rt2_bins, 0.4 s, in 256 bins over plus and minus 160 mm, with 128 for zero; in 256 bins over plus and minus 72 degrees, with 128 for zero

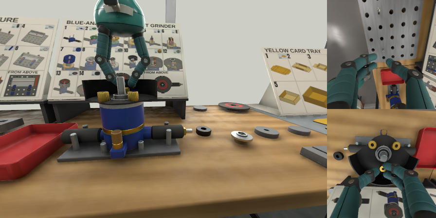R 457 42 137, 0 0 -100, -8 100 0, 6, tips 0 -12 145, 12 11 146, -12 11 147. L 372 452 195, 0 0 -100, 98 -17 0, 19, tips 0 19 145, 12 -18 146, -12 -18 147. Base. Head -6 16. Camera 190 -10 147, 96 -10 -27, -11 -99 0

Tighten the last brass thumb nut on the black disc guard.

0 129 128 129 128 128 170 245 128 128 128 128 128 128 128 128 128 128 128 128 128 128 128 216 128 128 128 128 128 128 128 128 128 128 128 128 128 128
